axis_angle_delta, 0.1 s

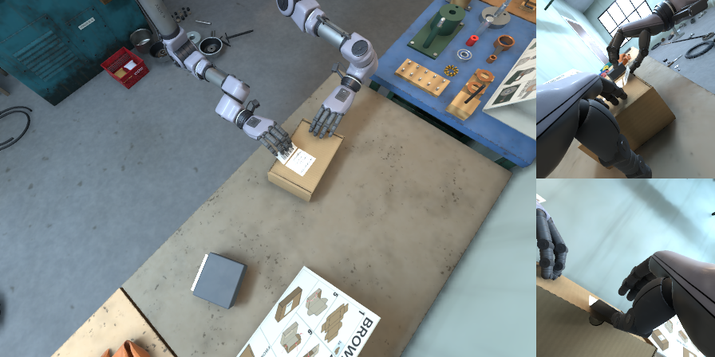R 600 -216 108, 82 5 -57, 57 4 82, 28, tips 15 25 124, 22 68 126, 5 69 125, -13 69 122, -33 70 110. L 623 -46 63, 5 -40 -91, -7 91 -40, 96, tips 15 12 123, 26 -105 124, 5 -107 125, -16 -106 122, -40 -102 103. Base. Camera 843 -496 802, -28 22 -93, 72 69 -5

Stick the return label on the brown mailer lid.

right position: -0.2 0.0 -0.1; rotation: 0.10 0.99 0.00 0.1; gripper: 2.8; thumb: 0.0 0.0 0.0; index: 0.0 0.0 0.0; middle: 0.0 0.0 0.0; ring: 0.0 0.0 0.0; little: 0.0 0.0 0.0
left position: -0.5 0.2 -0.9; rotation: 0.88 0.45 -0.13 1.9; gripper: 8.8; thumb: 0.0 0.0 0.1; index: 0.0 0.0 0.0; middle: 0.0 1.6 0.2; ring: 0.0 0.0 0.0; little: 0.0 0.0 0.1
base: 0.0 0.0 0.0
